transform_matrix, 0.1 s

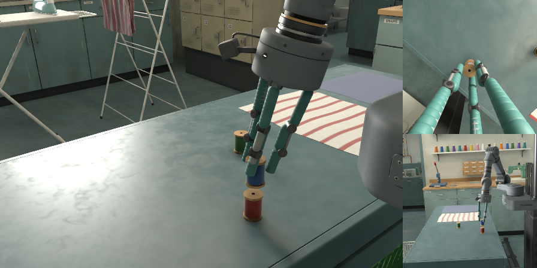R 340 122 103, 15 20 -97, 98 -11 13, 32. Camera -44 506 395, 74 -53 -41, -60 -80 -3
matrix: 0.080 0.985 0.154 0.340 0.974 -0.110 0.199 0.122 0.213 0.134 -0.968 0.103; gripper: 0.032

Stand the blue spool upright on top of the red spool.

matrix: 0.079 0.985 0.156 0.342 0.973 -0.110 0.203 0.126 0.217 0.136 -0.967 0.091; gripper: 0.000
